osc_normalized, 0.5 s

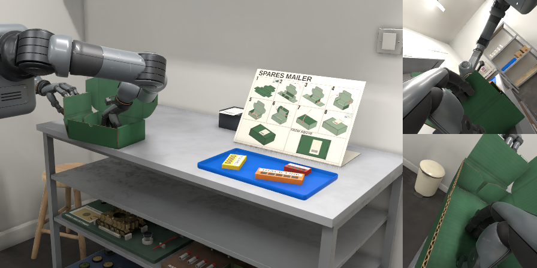R 508 9 821, 0 -5 -100, 13 99 -5, 44, tips 17 17 124, 26 77 125, 6 77 124, -15 77 121. L 467 225 905, 15 -69 -70, -2 71 -70, 57, tips 16 -9 124, 27 -84 125, 6 -83 125, -16 -85 121. Base. Camera -569 -1278 1307, 75 60 -28, 63 -78 2

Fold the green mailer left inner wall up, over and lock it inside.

[0.000, 0.000, 0.000, 0.000, 0.000, 0.000, -0.04, 0.000, 0.000, 0.000, 0.000, 0.000, 0.000, 0.000, 0.000, 0.000, 0.000, 0.000, 0.000, 0.115, -0.347, 0.053, 0.233, 0.165, 0.053, -0.24, 0.000, 0.000, 0.000, 0.000, 0.000, 0.000, 0.000, 0.000, 0.000, -0.001, 0.010, 0.001, 0.000, 0.000, 0.000]
